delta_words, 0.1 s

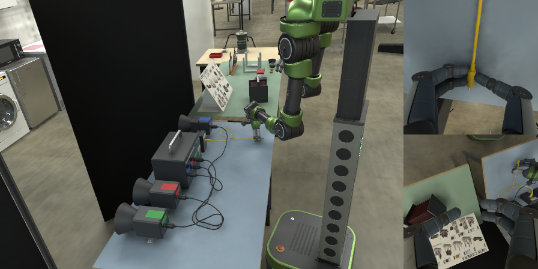R 427 695 1947, -34 93 -11, -39 -25 -89, 32, tips 0 -25 129, 12 24 130, -12 24 130. L 239 980 1621, 10 99 -6, 20 4 98, 9, tips 0 14 129, 12 -12 131, -12 -12 131. Base. Camera 983, -5 49 87, 99 10 0

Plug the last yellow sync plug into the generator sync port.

R right 0 open 1t500500500i500500500m500500499 L left 7 up 32 near 6 cw 11 close 9t500484488i500512492m500512492 B500500500
